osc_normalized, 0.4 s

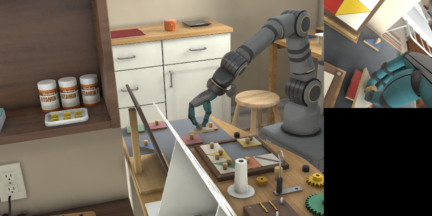R 520 36 67, 0 0 -100, 84 -55 -1, 5, tips 12 30 104, 20 48 105, 6 48 106. Base. Camera 1101 1042 568, -38 -85 -35, -90 43 -7

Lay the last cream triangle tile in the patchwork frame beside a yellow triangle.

[-0.222, 0.312, 0.001, -0.002, -0.001, -0.617, 1.00, 0.000, 0.000, 0.000, 0.000, 0.000, 0.000, 0.000, 0.000, 0.000, 0.000, 0.000, 0.000]
